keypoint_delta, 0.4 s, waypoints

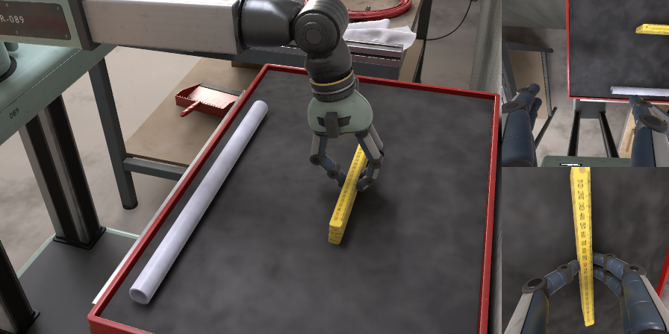R 125 549 662, 21 97 -8, 92 -23 -33, 13, tips 0 -16 145, 12 15 146, -12 15 146. L 86 369 969, 0 100 0, -35 0 -94, 126, tips 0 75 145, 12 -74 147, -12 -74 147. Camera 578, -3 62 78, 100 5 0

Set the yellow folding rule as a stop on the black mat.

R500499500492503504509499497t500494500i500506500m500506500 L500500500
